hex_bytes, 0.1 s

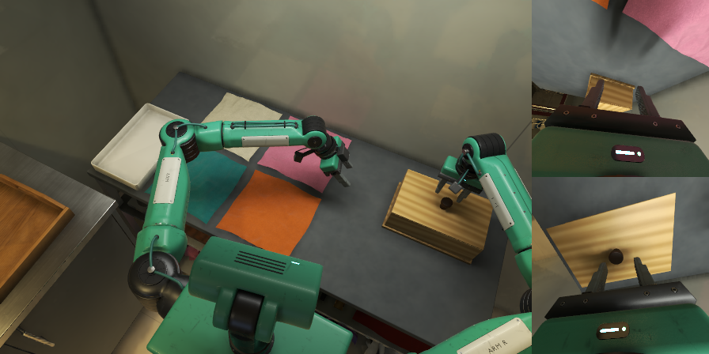R 512 962 572, 0 100 1, -86 -1 50, 50. L 243 1019 675, 57 81 -13, 22 0 97, 60. Base. Camera 1132, -1 84 55, 100 1 0

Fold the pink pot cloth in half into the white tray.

7FD8137FD8008008008B680E8087F88008008007508198FE81E
